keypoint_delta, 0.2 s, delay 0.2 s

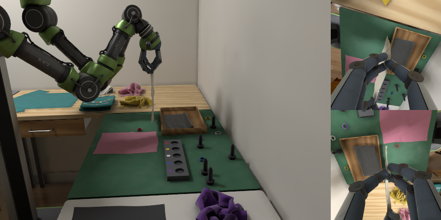R -66 233 1195, 0 100 0, -100 0 -4, 0, tips 0 -1 144, 12 12 144, -12 6 147. L -73 232 1341, 0 100 -1, 98 0 21, 0, tips 0 5 146, 12 -5 148, -12 -4 147. Base. Camera 509, -1 33 94, 100 2 0

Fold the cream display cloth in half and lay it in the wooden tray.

R504512500505499499496499499t500510495i500498499m500487494 L504511499501501503501501503t500484492i500513494m500512494 B500500500
